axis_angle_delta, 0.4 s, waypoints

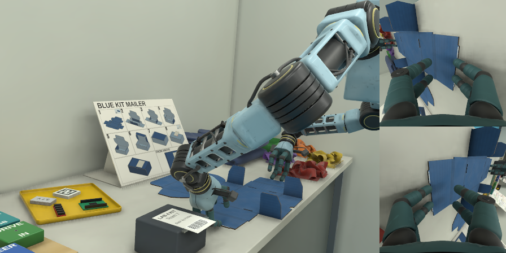R 424 -209 31, -11 70 -71, -11 70 71, 39, tips 18 -27 131, 19 28 131, -19 28 131, -19 -27 131. L 345 279 31, 10 -70 -71, -11 70 -71, 38, tips 18 27 131, 19 -28 131, -19 -28 131, -19 27 131. Base. Camera -199 1068 392, 63 -76 -15, -76 -64 6

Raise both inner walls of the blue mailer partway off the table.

right position: -0.1 0.7 -0.1; rotation: -0.80 0.54 0.27 0.3; gripper: 4.1; thumb: 0.1 -0.1 0.0; index: 0.0 0.0 0.0; middle: 0.0 0.0 0.0; ring: 0.0 -0.2 0.0
left position: 0.0 -0.5 -0.1; rotation: 0.45 0.89 0.04 0.2; gripper: 4.1; thumb: 0.1 0.3 0.0; index: 0.0 0.0 0.0; middle: 0.0 0.0 0.0; ring: 0.0 0.3 0.0
